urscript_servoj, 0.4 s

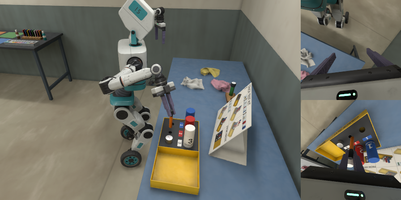R joints 85 127 -61 120 -102 91 52, 224 -661 178, 26 -48 -84, 88 48 0, 18. L joints 159 67 -120 111 -54 113 -118, 314 344 258, 0 0 -100, -31 95 0, 128. Torso joints 279. Base. Camera 13 -1537 888, 9 82 -57, 99 -12 -1
servoj([1.4828, 2.2181, -1.0646, 2.0872, -1.7740, 1.5822, 0.9091]) # right
rq_move(220) # right
servoj([2.7692, 1.1751, -2.0930, 1.9326, -0.9480, 1.9802, -2.0524]) # left
rq_move(0) # left
set_torso([0.279])
set_base([0.000, 0.000, 0.0000])

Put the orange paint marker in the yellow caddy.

servoj([1.4773, 2.2261, -1.0985, 2.0472, -1.7928, 1.5478, 0.8972]) # right
rq_move(232) # right
